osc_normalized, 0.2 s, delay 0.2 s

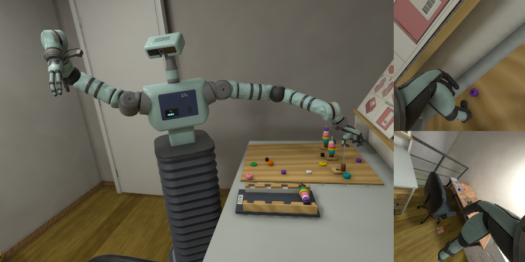R 339 -420 513, 0 0 -100, 100 0 0, 81, tips 13 -10 103, 18 89 104, 3 90 105. L 372 736 82, -1 0 -100, -34 -94 1, 18, tips 14 -18 91, 14 -60 92, 5 -36 63. Base. Camera 1279 -111 565, -95 15 -29, 19 97 -13

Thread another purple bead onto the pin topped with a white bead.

[0.000, 0.000, 0.000, 0.000, 0.000, 0.000, -1.00, 0.000, 0.000, 0.000, 0.000, 0.000, 0.000, 0.000, 0.000, 0.000, 0.007, 0.013, -0.043, 0.000, 0.000, 0.000, 0.56, 0.000, 0.000, 0.000, 0.000, 0.000, 0.000, 0.000, 0.000, 0.000, 0.000, 0.000, 0.000]
